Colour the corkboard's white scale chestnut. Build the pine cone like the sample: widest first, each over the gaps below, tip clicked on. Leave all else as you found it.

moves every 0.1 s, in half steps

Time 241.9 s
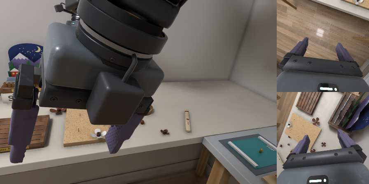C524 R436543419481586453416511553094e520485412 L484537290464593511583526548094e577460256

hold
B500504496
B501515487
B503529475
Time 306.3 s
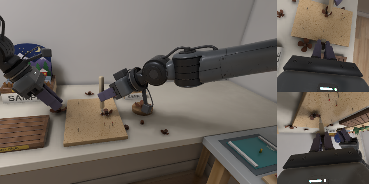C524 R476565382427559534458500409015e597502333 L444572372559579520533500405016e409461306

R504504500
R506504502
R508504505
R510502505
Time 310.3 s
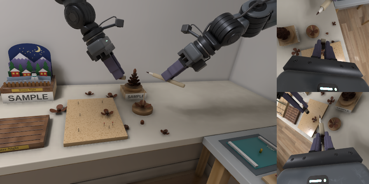C524 R528545387437577514545522586015e644465381 L492548390559581494489501401016e420459335

R536492505541442485500 L569470520500516500500
R510496505525464490500 L549482510500508500500
R488498503510486495500 L532494501
R484498503 L514500497
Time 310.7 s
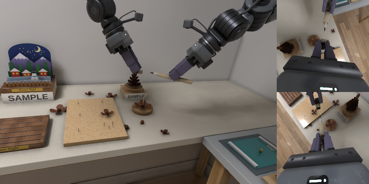C524 R532544388440579511519500598015e645462384 L503543393558581490481501402016e427459342

L504500498500500500500
hold
hold
hold
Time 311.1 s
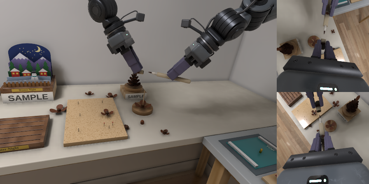C524 R530544388440579512519500598015e645462384 L504543393558581490481501402016e427459343

R494502500 L508496501
R488500503 L514494499
R484500503 L516494497
R484500503 L516498497
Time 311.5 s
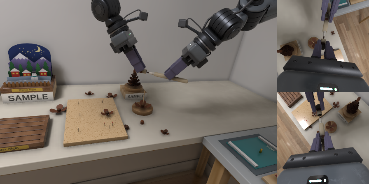C524 R528544389440579512519500598015e643463385 L507542392558581490481501402016e427459343

R484498503 L518500497
R486498505 L516502497
R486500505500500502500e489500509 L514500497500500498500
R488500503500500504500 L512500497
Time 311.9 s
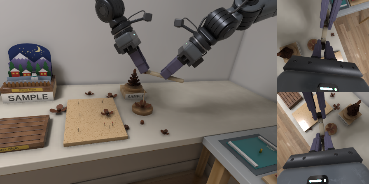C524 R525544389439579512519500598015e640464386 L510543392558581490481501402016e429460344

R488498501502500504500 L514498497498500496500
R484496503502500506500 L520498496499502492500
R480496502 L522498496
R478496504 L524498496499500490500
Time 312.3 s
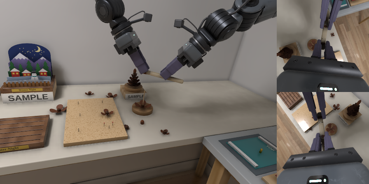C524 R525544389439578512519500598015e640464386 L510543392558581489482500402016e429460344

R478494504501500508500
L525496494
hold
hold
R476494502 L527498494
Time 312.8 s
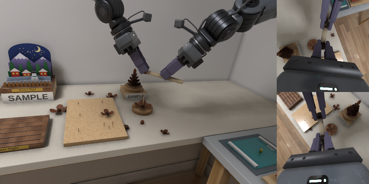C524 R525544389439578513520500598015e640464386 L510543392558580490482500402016e429460343

R474494504 L529498492
R472492504501498508500 L531498492499504490500
L533496493
R472490504501500510500
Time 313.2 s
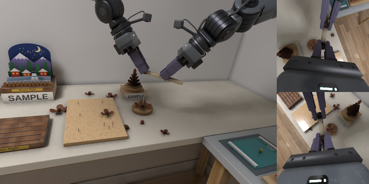C524 R525545389439578512519499598015e640464386 L510543392558580489482500402016e429460344

hold
hold
hold
R469488506 L535498493499502488500
R467488505501498510500 L537498491
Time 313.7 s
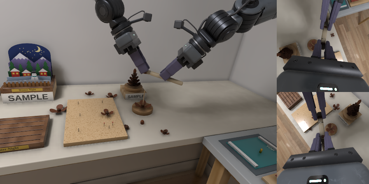C524 R525545389439578513520499598015e640464386 L510543392559580489482500402016e429460344

R465488505501498512500 L537498491499502488500
R463486505 L539500491
R463486505 L537500489499502488500
L537500489
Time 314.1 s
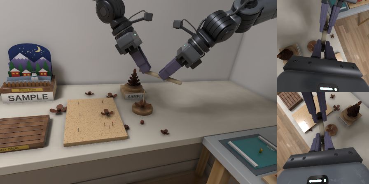C524 R524545390438578512519500598016e639465386 L512542392560579489481500402016e429460344

hold
hold
R484488503502500506500 L518500495500502496500
R492488499500500504500 L508500497500502498500
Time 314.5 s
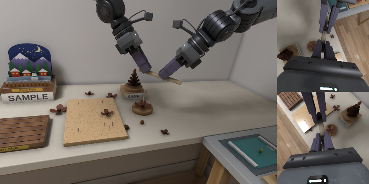C524 R523545390438578513519499598015e639465386 L512542392560579489481501402015e429460344

R500492498500500500500 L500504498500500502500
R508494497498500496500 L490504501502498506514
R508494497 L488506501
R508498499
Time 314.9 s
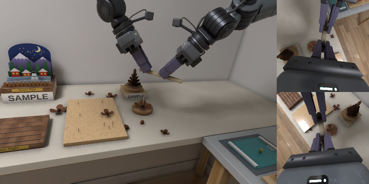C524 R524544389440579512519500598015e639464387 L512542392560580489481501402015e429460344

hold
hold
hold
hold
hold
